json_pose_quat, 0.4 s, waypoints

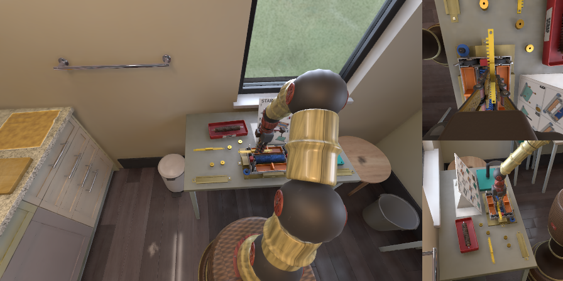R 525 -245 117, 1 1 -100, 98 -20 0, 11. Base. Camera 49 169 951, 58 -16 -80, -27 -96 0
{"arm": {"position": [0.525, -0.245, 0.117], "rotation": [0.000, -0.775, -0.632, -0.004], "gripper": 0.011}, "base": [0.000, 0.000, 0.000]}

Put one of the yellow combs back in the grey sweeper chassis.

{"arm": {"position": [0.512, -0.323, 0.108], "rotation": [-0.002, -0.775, -0.632, 0.000], "gripper": 0.006}}
